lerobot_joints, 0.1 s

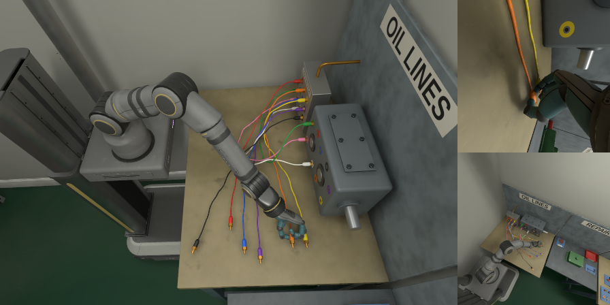R joints 14 55 -17 87 29 -11 -61, 567 -319 2, -2 -64 -77, 100 -3 0, 3, tips 14 28 91, 15 51 92, 5 36 62. Torso joints 571. Base. Camera 431 -516 810, -5 54 -84, 100 -1 -7
{"j1.pos": 14.3, "j2.pos": 54.7, "j3.pos": -16.8, "j4.pos": 87.2, "j5.pos": 28.6, "j6.pos": -11.2, "j7.pos": -60.6, "grip.pos": 3, "thumb_x.pos": 13.9, "thumb_y.pos": 28.5, "thumb_z.pos": 91.0, "index_x.pos": 14.9, "index_y.pos": 51.1, "index_z.pos": 92.2, "middle_x.pos": 5.5, "middle_y.pos": 36.4, "middle_z.pos": 62.2, "t1.pos": 570.5, "forward.pos": 0.0, "left.pos": 0.0, "turn_left.pos": 0.0}

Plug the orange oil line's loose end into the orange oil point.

{"j1.pos": 14.5, "j2.pos": 55.0, "j3.pos": -16.7, "j4.pos": 87.1, "j5.pos": 28.5, "j6.pos": -11.1, "j7.pos": -60.6, "grip.pos": 0, "thumb_x.pos": 14.9, "thumb_y.pos": 32.5, "thumb_z.pos": 88.0, "index_x.pos": 15.9, "index_y.pos": 45.1, "index_z.pos": 89.2, "middle_x.pos": 5.5, "middle_y.pos": 36.4, "middle_z.pos": 60.2, "t1.pos": 570.3, "forward.pos": 0.1, "left.pos": 0.0, "turn_left.pos": 0.0}
